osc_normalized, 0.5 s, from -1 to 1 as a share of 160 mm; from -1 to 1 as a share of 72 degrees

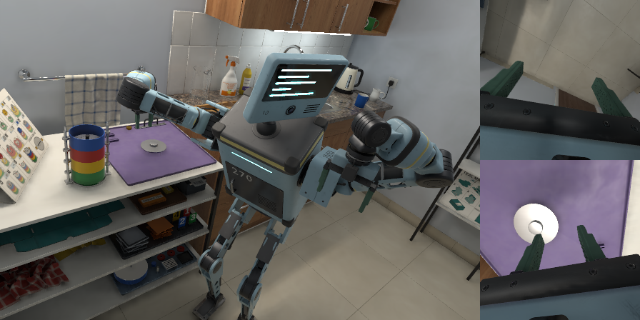R 65 -636 156, 0 0 -100, 96 -29 0, 54. L 305 342 425, 0 0 -100, 0 100 0, 110. Base. Camera 1134 427 921, -78 -38 -50, -53 82 20

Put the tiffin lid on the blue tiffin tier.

[-0.473, -0.016, -0.360, 0.000, 0.000, 0.000, 0.03, 0.000, 0.000, 0.000, 0.000, 0.000, 0.000, -1.00, 0.000, 0.000, 0.000]
